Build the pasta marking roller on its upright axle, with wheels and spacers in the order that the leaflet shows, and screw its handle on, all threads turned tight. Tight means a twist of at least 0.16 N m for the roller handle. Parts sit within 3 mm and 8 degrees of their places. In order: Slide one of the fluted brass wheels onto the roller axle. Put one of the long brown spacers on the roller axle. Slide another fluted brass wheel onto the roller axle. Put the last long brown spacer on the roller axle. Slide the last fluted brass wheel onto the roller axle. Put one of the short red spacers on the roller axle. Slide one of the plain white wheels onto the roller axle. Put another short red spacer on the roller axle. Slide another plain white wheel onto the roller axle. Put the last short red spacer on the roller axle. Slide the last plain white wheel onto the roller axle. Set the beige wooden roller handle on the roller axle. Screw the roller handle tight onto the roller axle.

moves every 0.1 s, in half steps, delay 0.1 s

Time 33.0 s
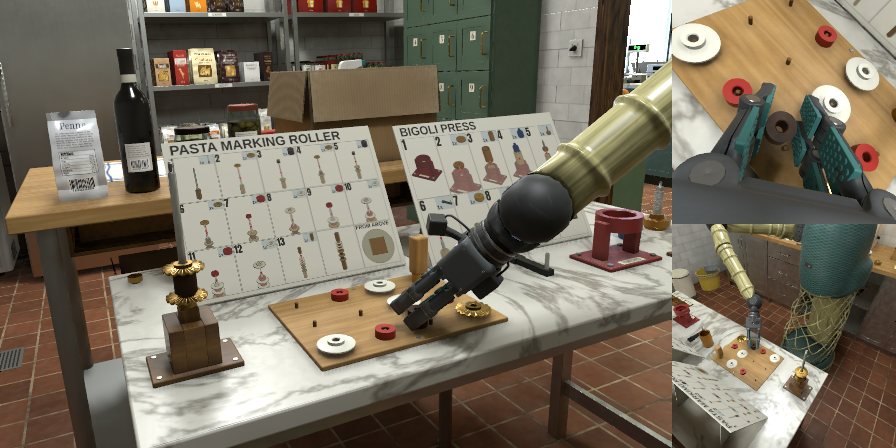C515 R524583440439571536551500586029e656470425

R500498500
R500482500
R496462498e494456495
R484446497
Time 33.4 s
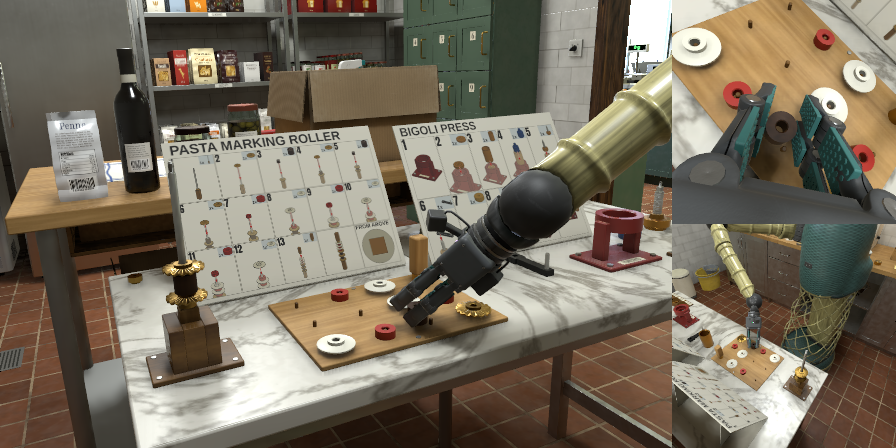C515 R524580440439570536551500586029e656469425

R470442493500502500500
R452434488498506499500
R438428486500510500500
R430424484500512500500
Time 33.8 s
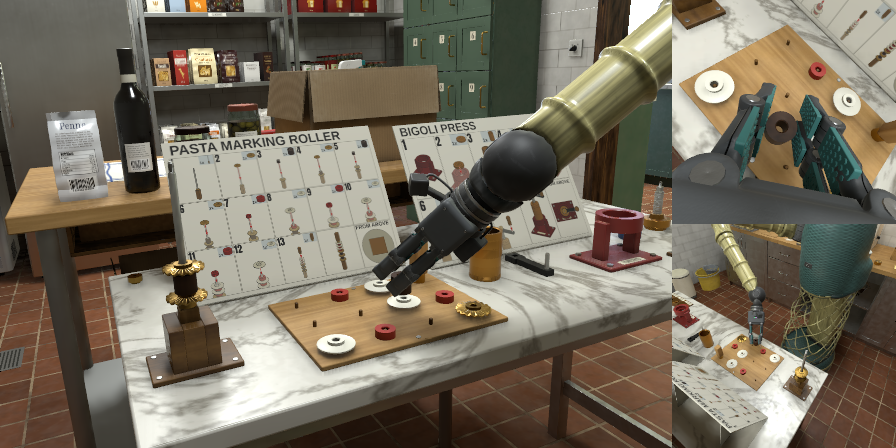C515 R518569439440571537552500585029e649456423

R428424483500514500500
R430424484500516500500
R431426483500518500500
R430424484500518500500e421438476
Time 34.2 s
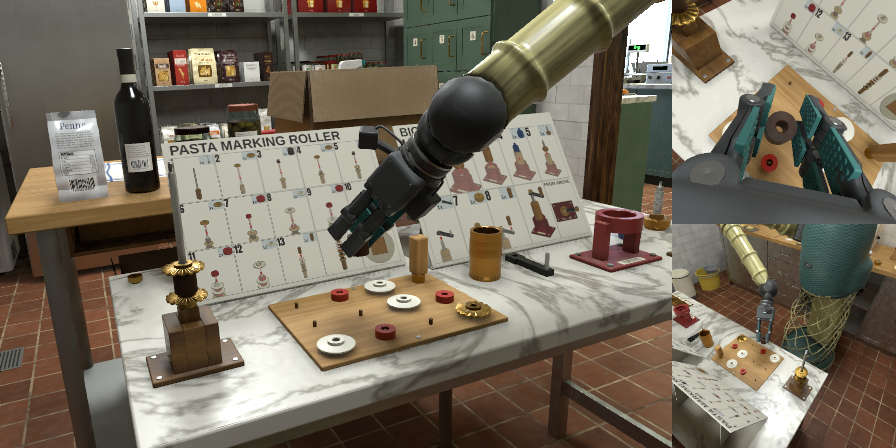C515 R501550435445571544562500578029e634443421

R430424484503518499500
R428426483503518499500
R428428483500518500500
R428428483500518500500
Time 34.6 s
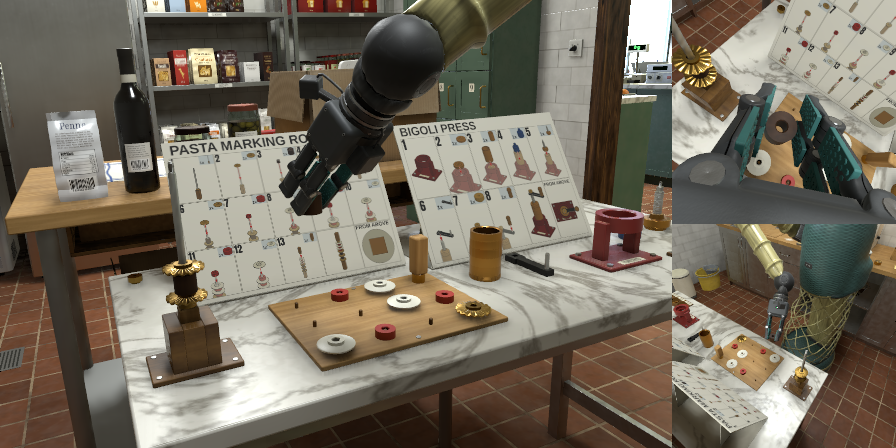C515 R486534431452571552573499569029e617430415

R426428483500518500500
R425428482502516501500
R425432482502514501500
R423438481499512502500
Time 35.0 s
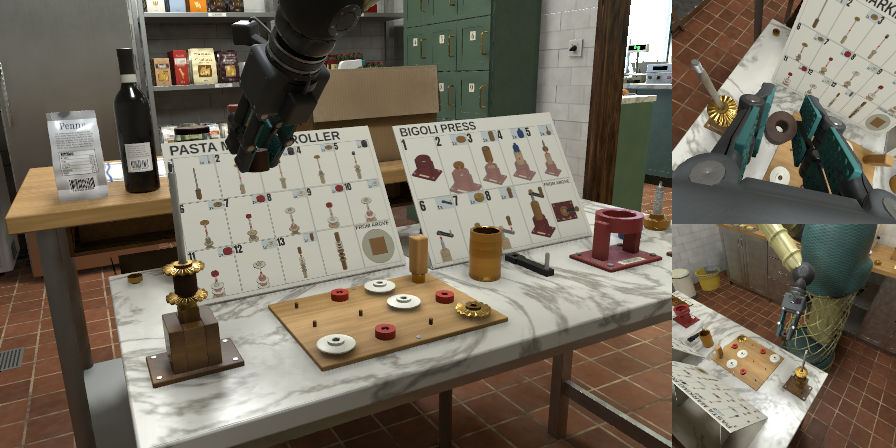C515 R469519428459571557581499559029e601421407

R420446482499510502500
R426470483502506501500
R433494483502504501500
R444510487e444514482
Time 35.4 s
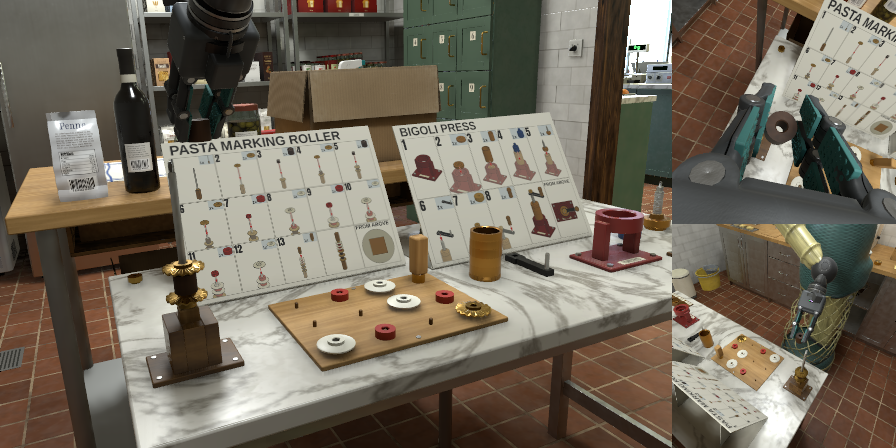C515 R453510424463571560585500553029e586419401

R460518492
R478514494
hold
hold
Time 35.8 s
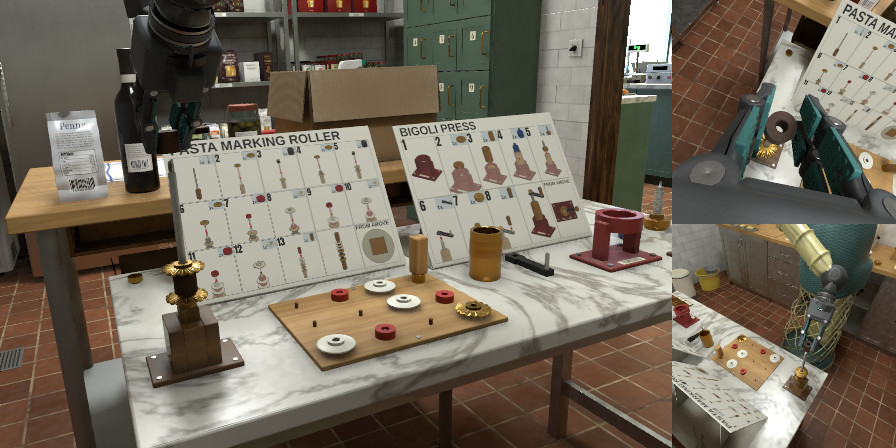C515 R445513422463571560585500553029e576422398

hold
R501508498
R501518498
R501524498
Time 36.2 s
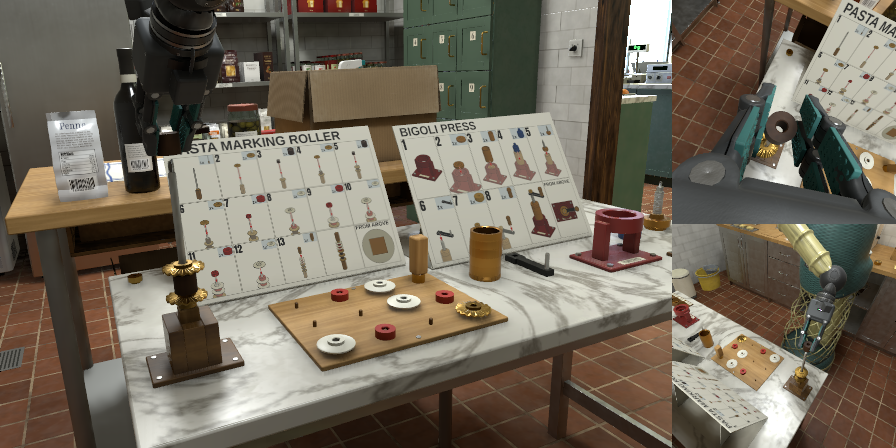C515 R446514422462571560585500553029e576423398

R502526501
R502534501
R500546500
R498566499
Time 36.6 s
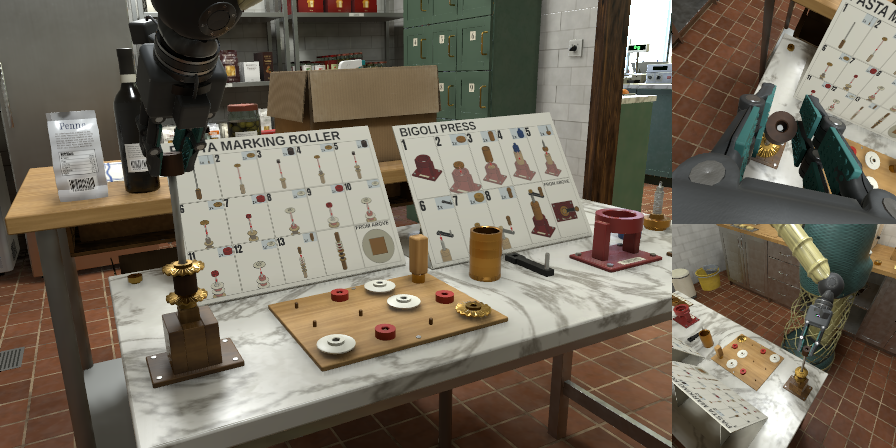C515 R446521422462571560585500553029e575426399

R500584500
R500592500
R500588500
R501570498e489556519
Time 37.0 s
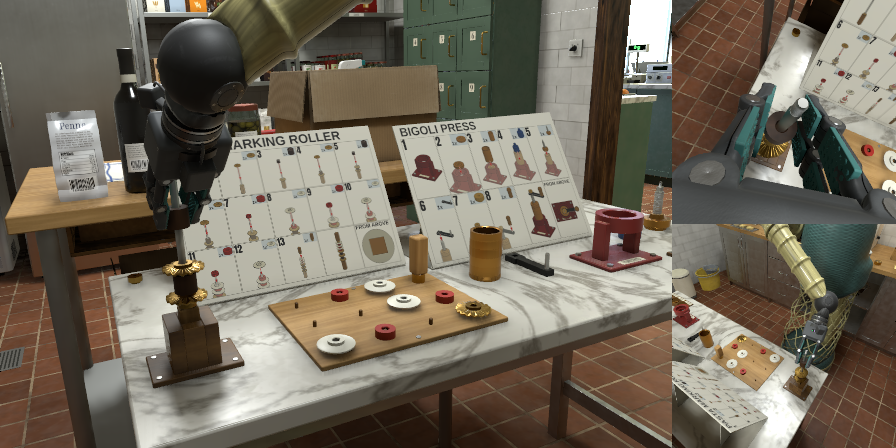C515 R446539422462571560585500553029e570435402

R501546498e503558526
R502524501e510548525
R502510501500500500513e511534519
Re506516510
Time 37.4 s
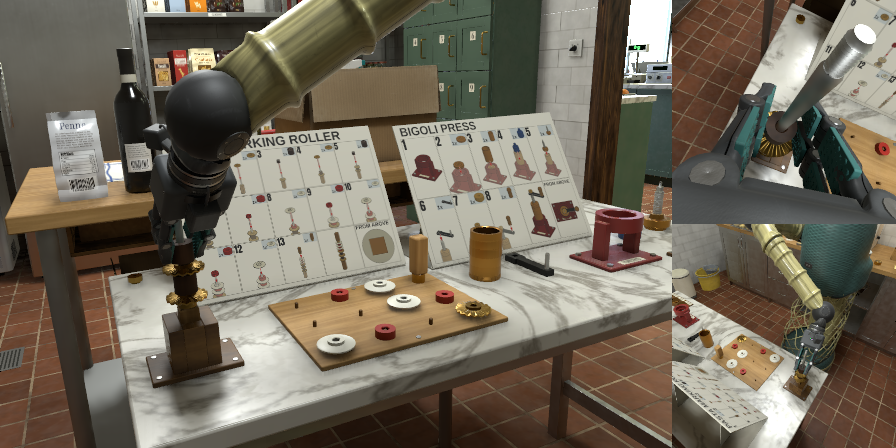C515 R446548422462571560585500553029e570447407

hold
hold
R502498496500500500523
R512492479
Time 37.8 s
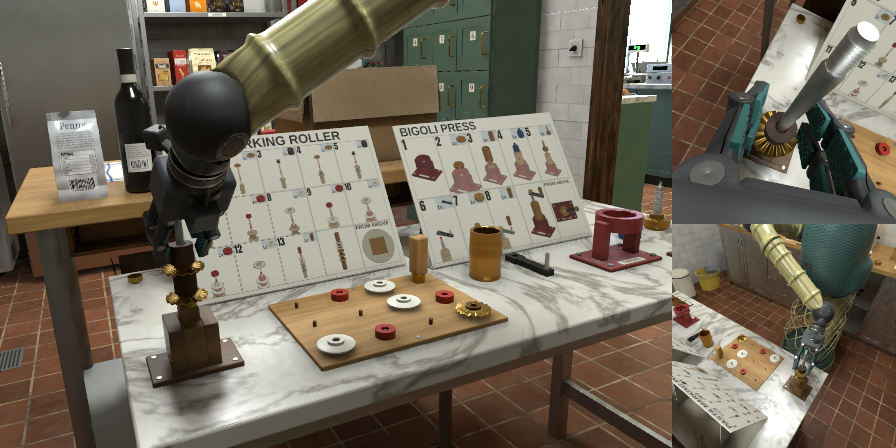C515 R446548422462571560585500553045e571449408

R526486459
R536486448
R543494452
R559506473
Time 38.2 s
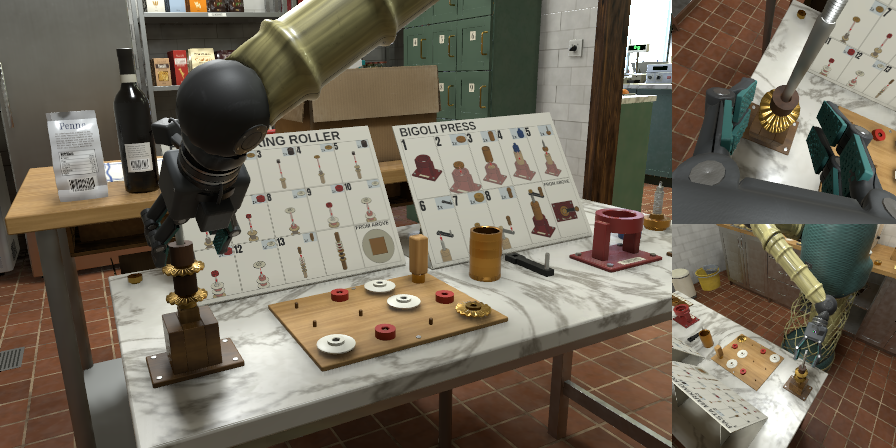C515 R452546413462570560585500553065e573445408

R577516497
R589522518
R594524530
R594526536e577496525
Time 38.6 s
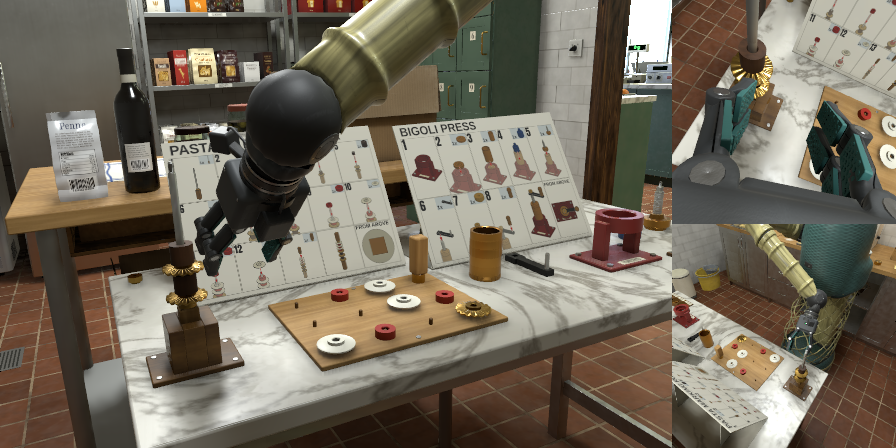C515 R469549413462570560585500553065e584443412

R593528538
R591526541
R592526544
R590526543
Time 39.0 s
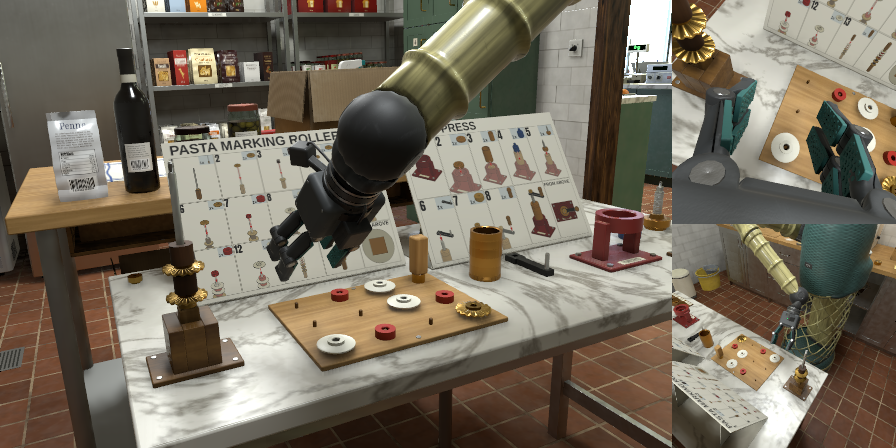C515 R489555422462570560585500553065e601443418

R591528541
R591528541e581506512
R588528542
R588530542
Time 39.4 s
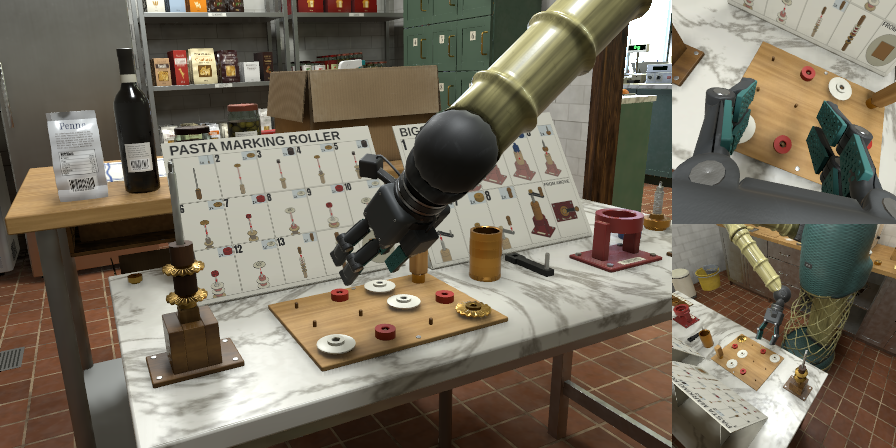C515 R509561431462570560585500553065e620446422

R590532543
R591530541
R588530540e579512498
R587532541
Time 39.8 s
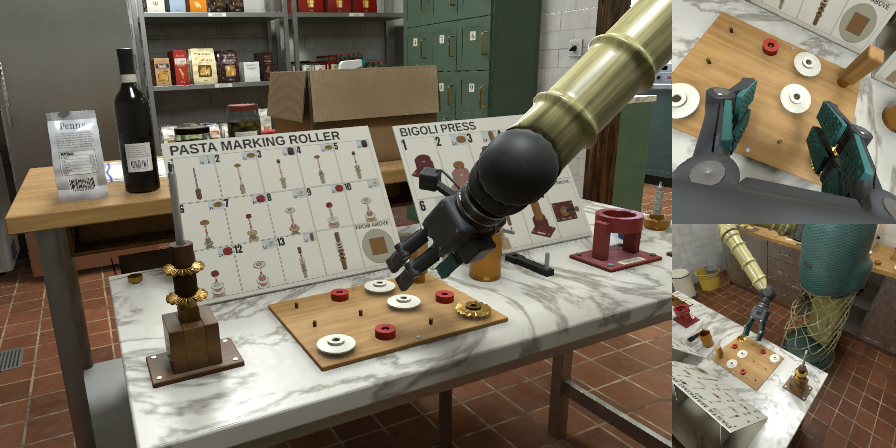C515 R529568440462570560585500553065e640450423

R581530539
R567524532
R546518520
R523510509
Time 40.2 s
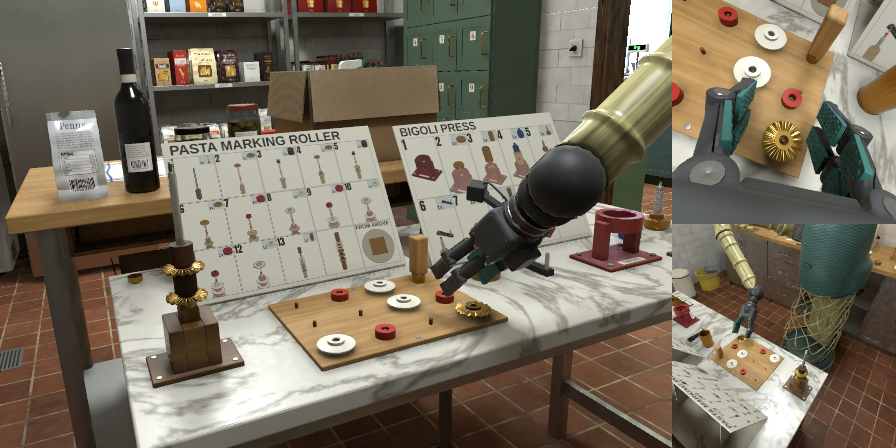C515 R545574448462570560585501553065e656453422

hold
hold
hold
R499516502
R501534503
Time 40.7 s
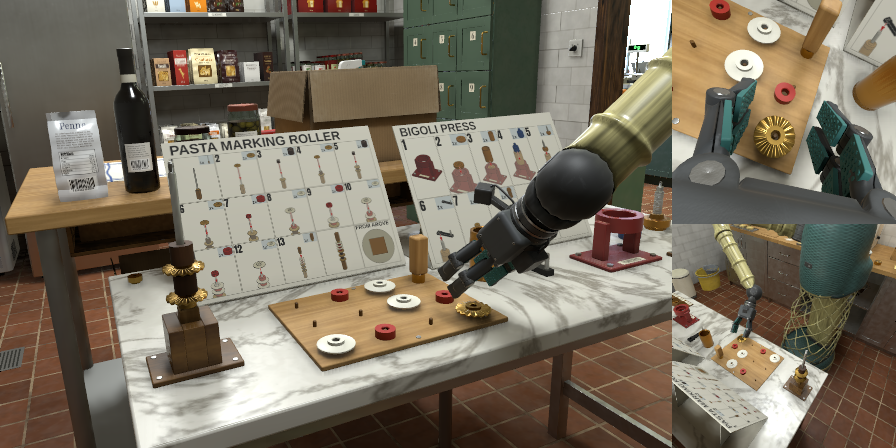C515 R547575449462571560585500553065e659454421

R502540501
R501534498
R499520497
hold
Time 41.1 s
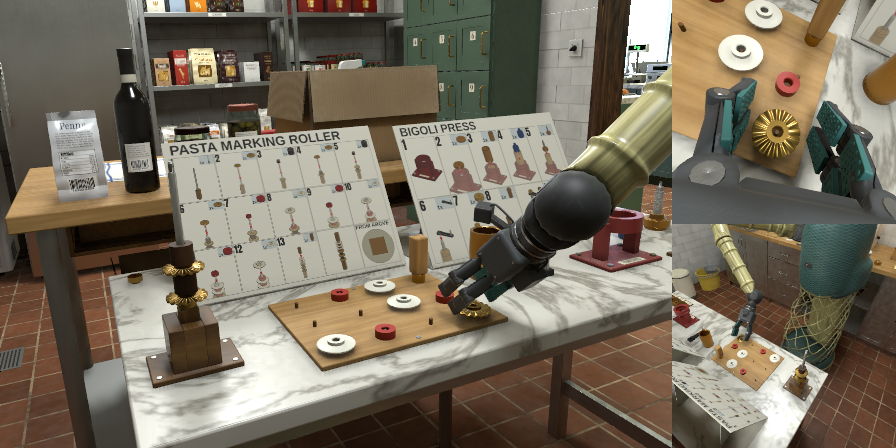C515 R547582449462571560585500553065e658461423

hold
R500500500500500500480
hold
hold
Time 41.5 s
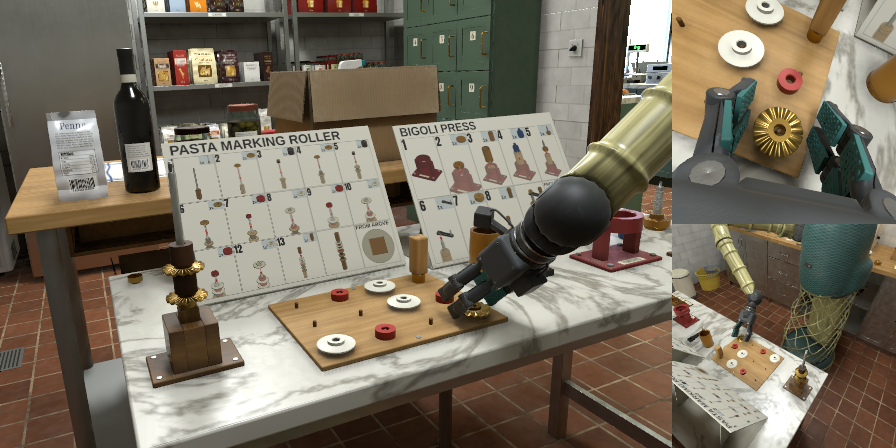C515 R547583449462571560585500553063e658462423

hold
R500496500
R498478499
R496460498500500500490e493458492
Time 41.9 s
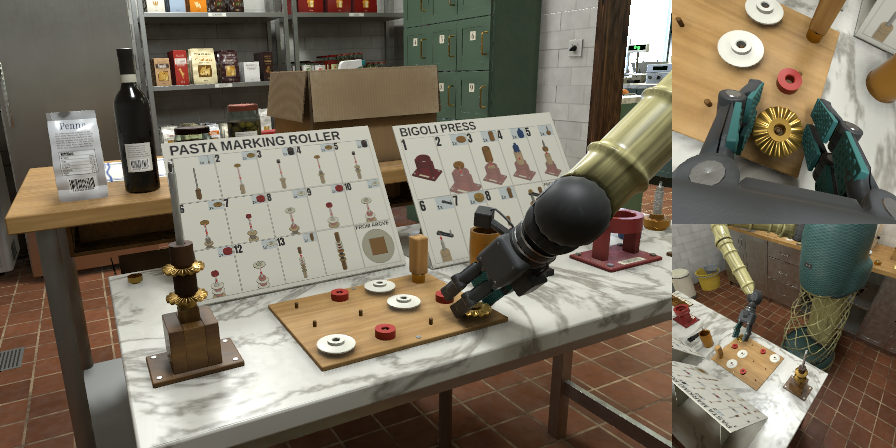C515 R547583449462571560585500553053e658462423

R481450493e479450492
R460444490e465452494
R440438487e449450496
R427434481
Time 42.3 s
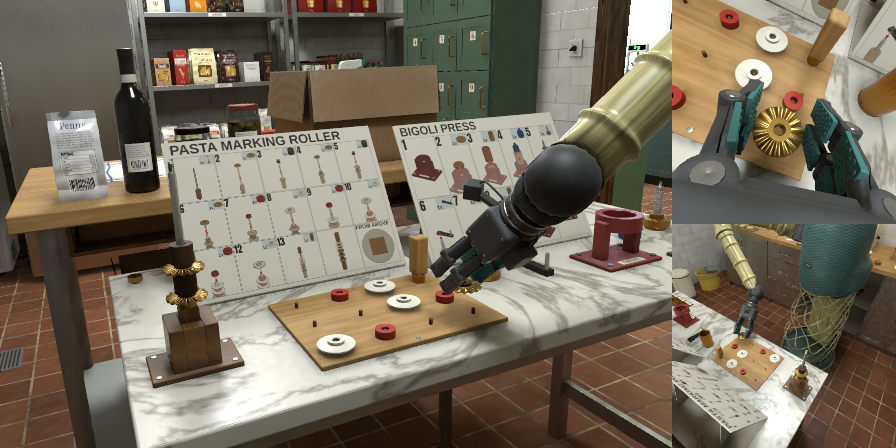C515 R541571448462571560585500553052e654452422

R420432477
R415432477
R415432479
R415434477
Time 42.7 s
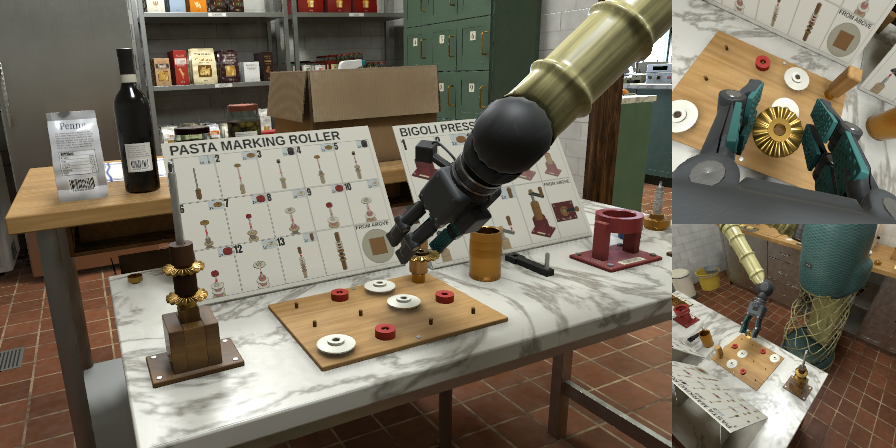C515 R524557443463571560585500553052e640441420

R416434476e428448479
R417434478
R415434477
R415436477
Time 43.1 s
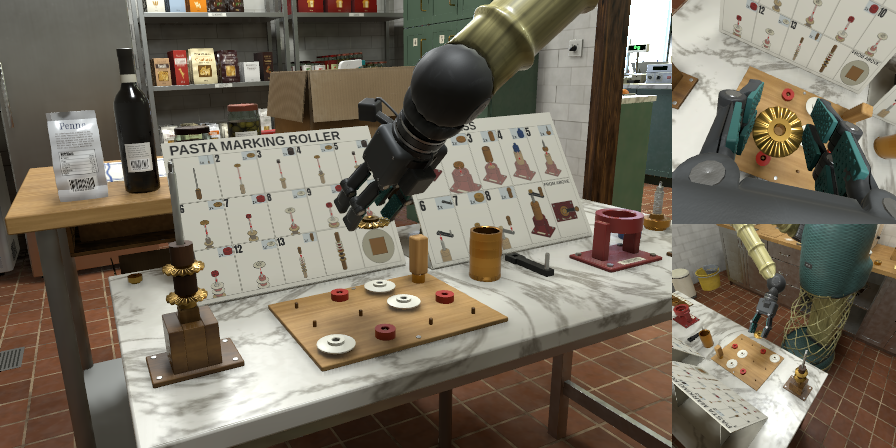C515 R506542438463571560585500553052e624430416

R415436477
R415434477
R415436477
R414438477
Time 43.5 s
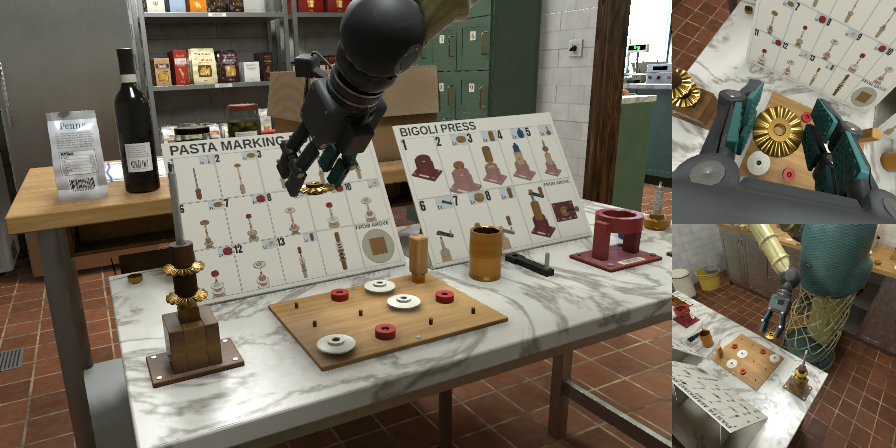C515 R487528433463571560585500553052e610422410

R414438477e436474467
R414440477e436478467
R412444476e435486469
R409452477
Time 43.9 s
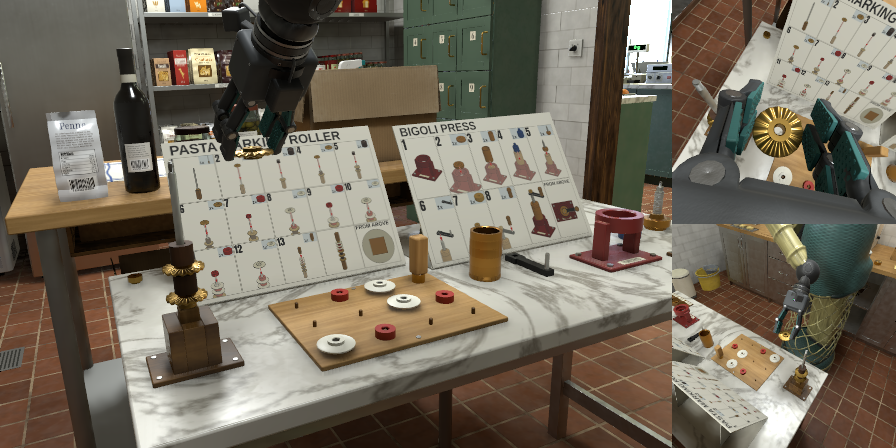C515 R468515428463571560585500553052e596417403

R414470477
R424490479
R439508484
R457518488
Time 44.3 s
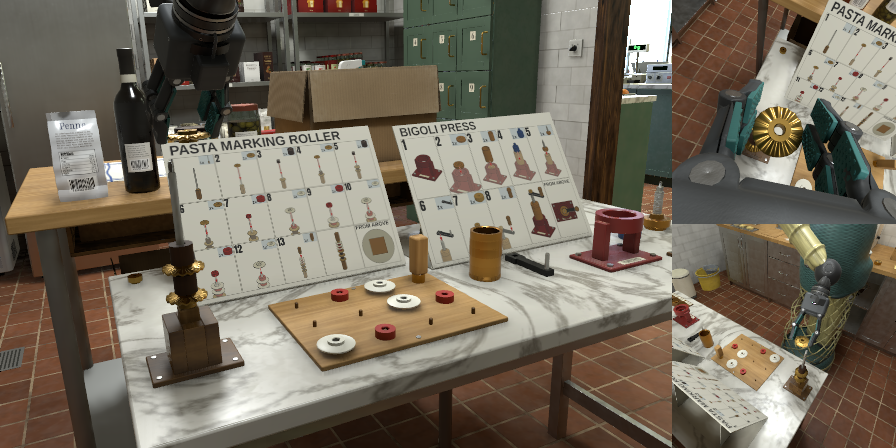C515 R450510423463571560585500553052e581418398

R478514494
R495504497
hold
hold
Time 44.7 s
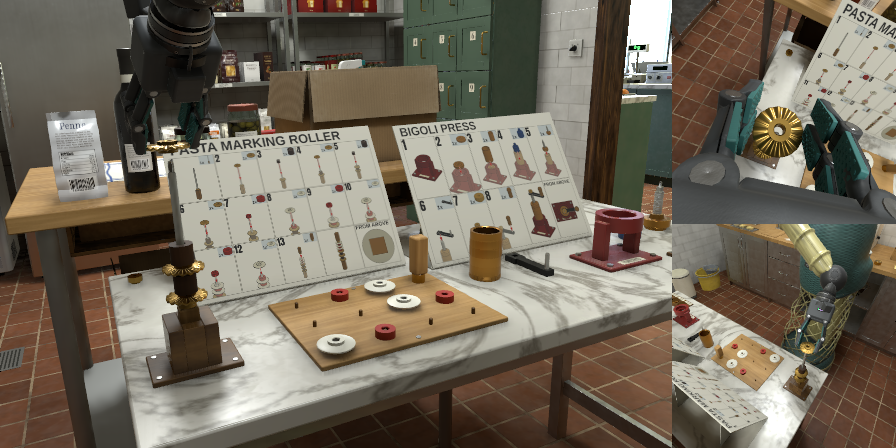C515 R445513422463571560585500553052e575421397

R500510500
R500520500
R501526498
R501528498
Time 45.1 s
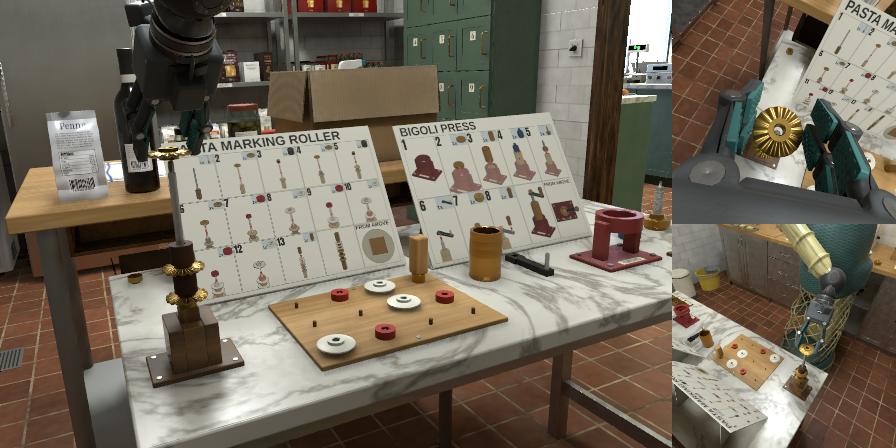C515 R445516422463571560585500553052e575422397

R501542498
R500558500
R500578500
R500588500
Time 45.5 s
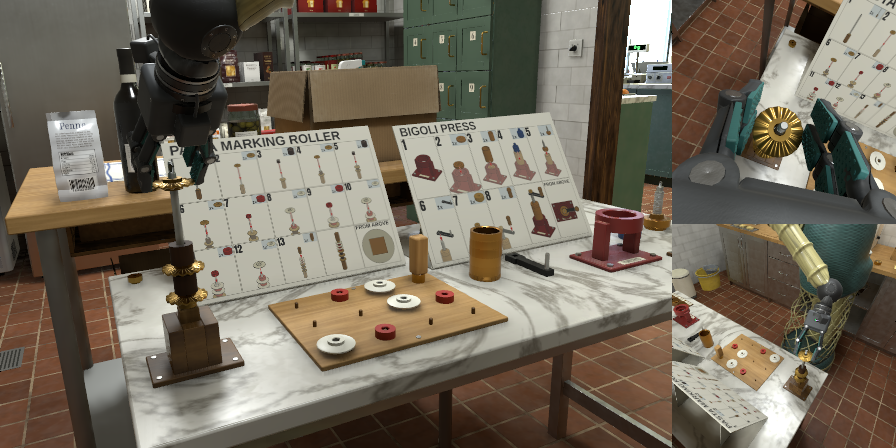C515 R445527422463571560585500553052e572426399

R503576499e486554520
R501554498e501560529
R503528499e509550528
R500510500500500500513e510534520
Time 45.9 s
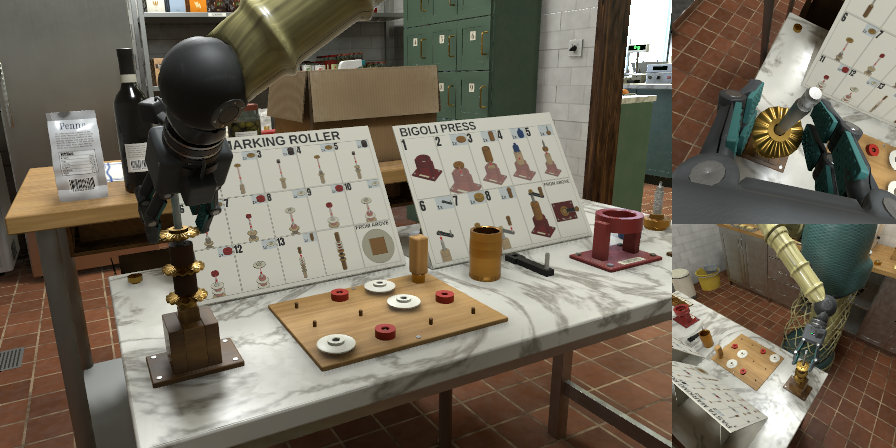C515 R445542422463571560585500553052e570439403

Re506516510
hold
hold
R504498497
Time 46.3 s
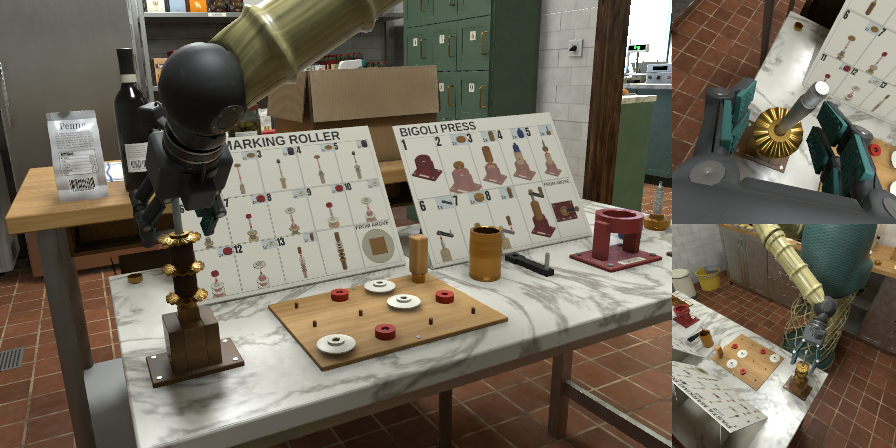C515 R445542422463571560585500553066e571443406

R515492478
R526484459
R537486455
R544496463
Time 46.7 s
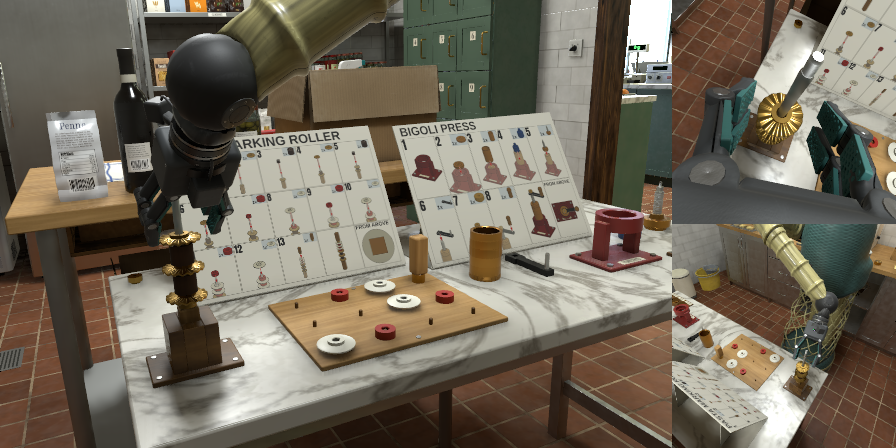C515 R449540416462570560585500553066e573440406

R561510487
R583518511
R597524524
R602526533
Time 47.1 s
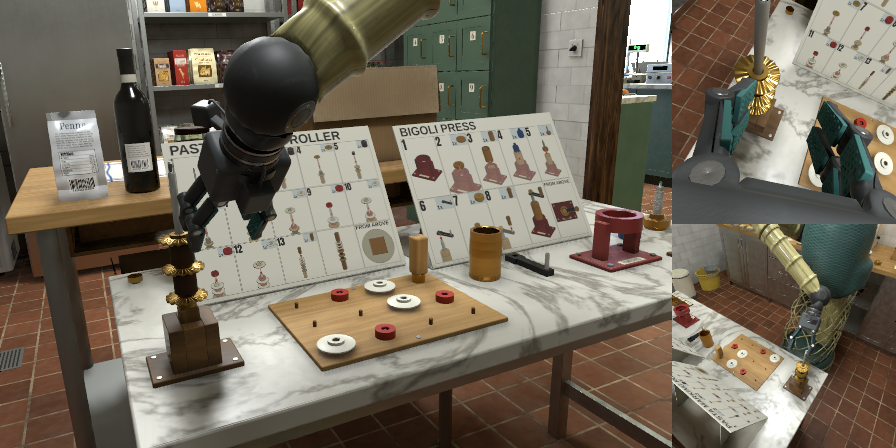C515 R465542415462570560585500553066e582437409

R600528537e580498527
R597530538e580498523
R595532538
R595538539501500498475
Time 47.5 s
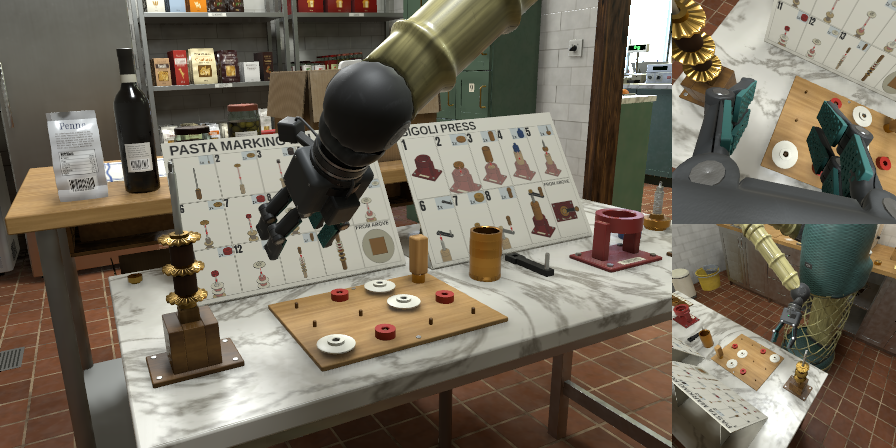C515 R487549423462570560585500553066e600437415

R590548539
R583560535
R569572528
R552580521
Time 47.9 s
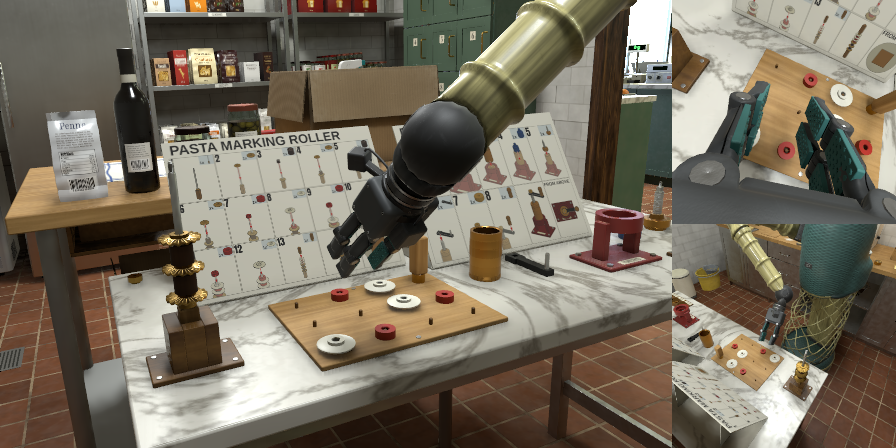C515 R506560431462570560585500553041e617443420

R532574511e514552518
R513556504e501538512
R502528501
hold
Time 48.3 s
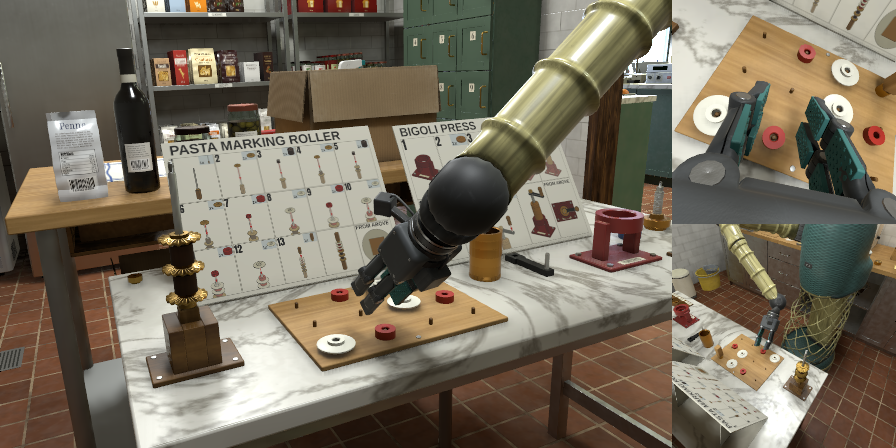C515 R511574433462570560585500553041e621454424

R501500498
R501500498
R500502500
R500516500
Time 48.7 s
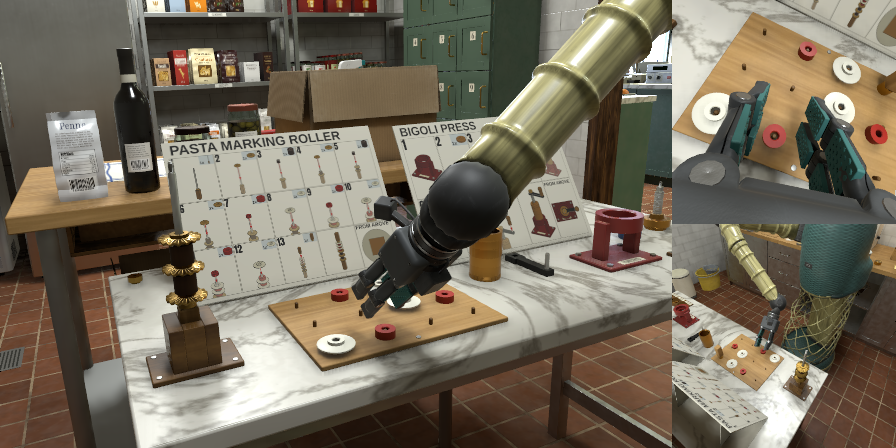C515 R512575433463570560585500553041e621455424

R503532499
R503538499
R500534500
R498522499
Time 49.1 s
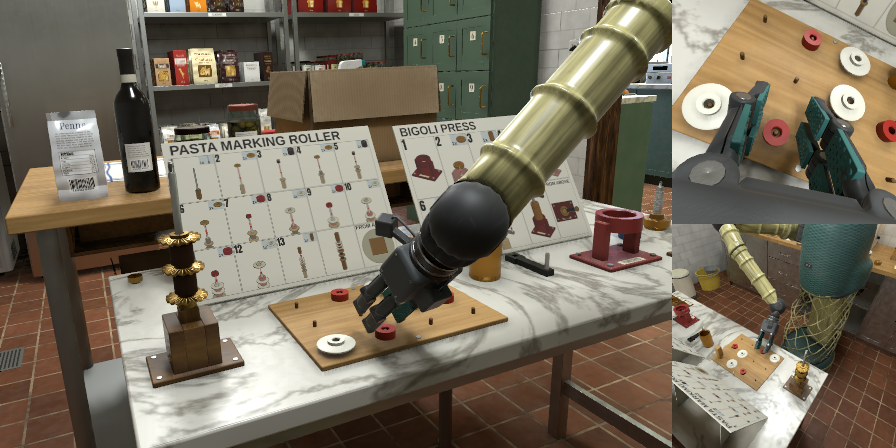C515 R512581433463571560585500553041e620460425

hold
hold
R500500500500500500480
hold
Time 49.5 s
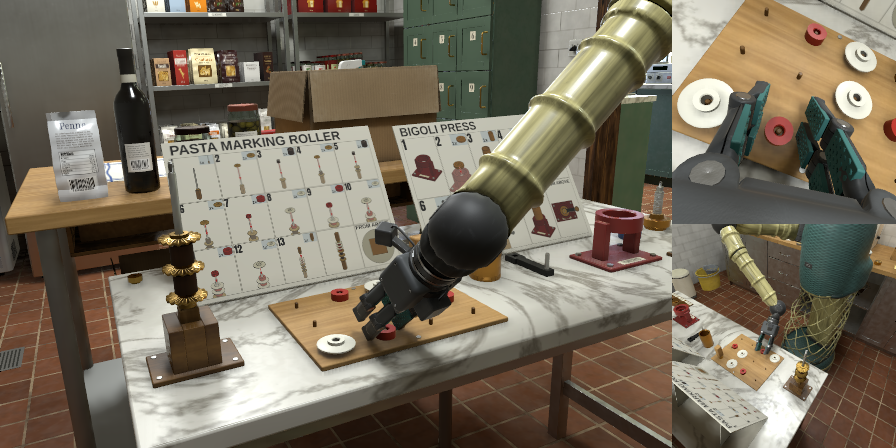C515 R512583433463570560585500553041e620463426

R500500500
hold
R500496500
R500480500
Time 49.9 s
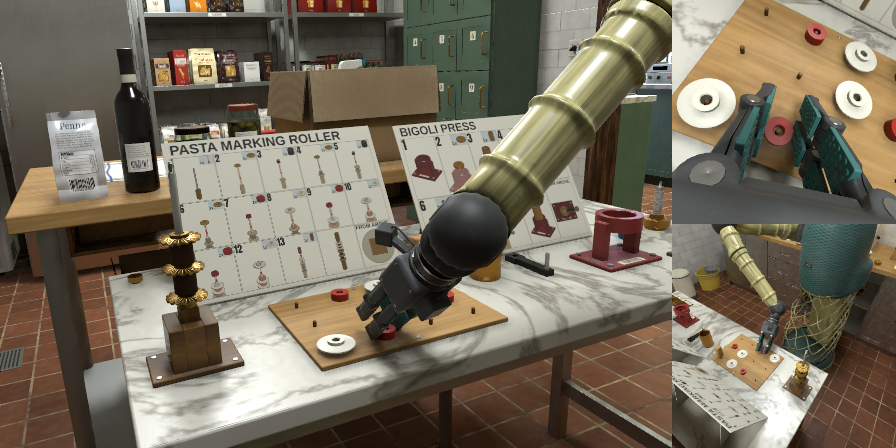C515 R512583433463570560585500553029e620463426

R498460499
R487446496e492450489
R474438494
R455428492
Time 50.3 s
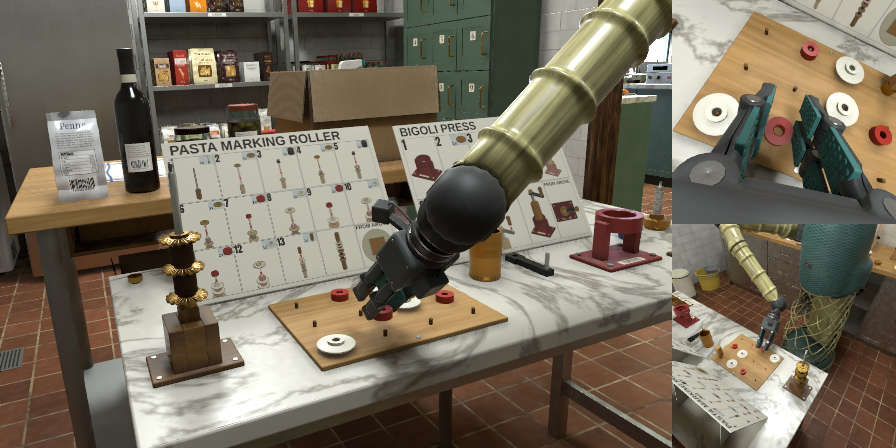C515 R510574433462570560585500553029e620457425

R443420490
R438416490
R438416490e462438473
R436414490499500502500e463442471
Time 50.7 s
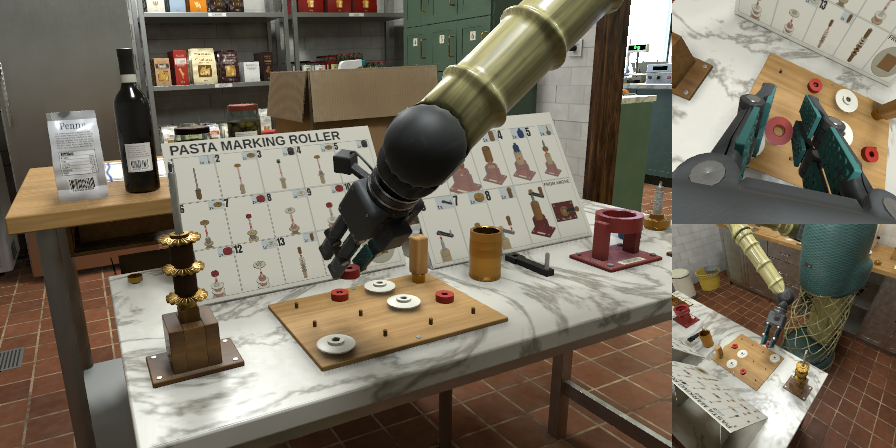C515 R498556431463571560585499553028e613444420

R437416488e465444470
R436416490e464448469
R436416490
R434416489
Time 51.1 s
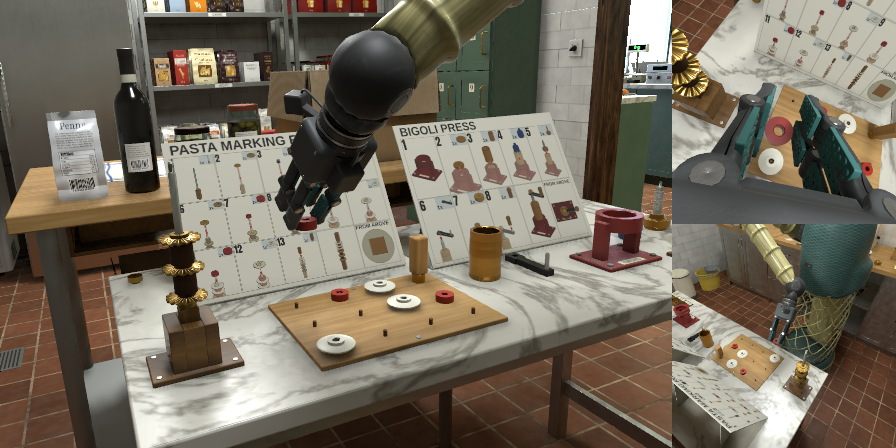C515 R484538428462571560585500553028e605432414

R434420489
R432422490
R430422489
R426428487
